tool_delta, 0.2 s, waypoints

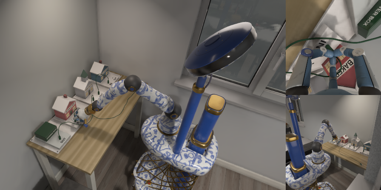R -375 1216 999, -69 71 11, -70 -70 11, 1, tips 0 -8 130, 8 3 133, -9 3 133. Base. Camera 1277, 6 68 73, 100 -9 0

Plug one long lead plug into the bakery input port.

R502499494500500500528t500485503i513509499m488509499 B500500500
